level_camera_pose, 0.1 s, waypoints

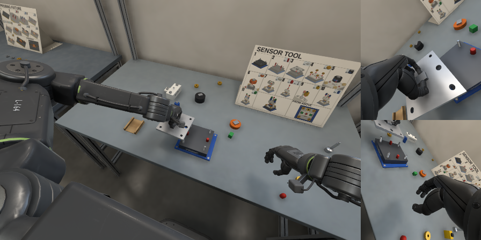R 292 460 190, 0 100 0, -13 0 99, 25, tips 13 21 104, 20 58 106, 5 58 105, -9 34 55, -18 32 50. L -20 489 387, 0 100 1, -38 1 -93, 7, tips 15 -25 91, 17 -53 92, 5 -37 53, -9 -35 47, -18 -35 42. Base. Head 22 50. Camera 593, 0 77 64, 100 0 0
R573615298500600500487500599025t500500500i500500500m500500500r500500500l500500500 L495622347500600501462501407007t500500500i500500500m500500500r500500500l500500500 B500500500 E500500

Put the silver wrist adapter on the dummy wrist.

R573615298500600501487499599024 L512622341500600500461500408000t502484492i501515491r501501500
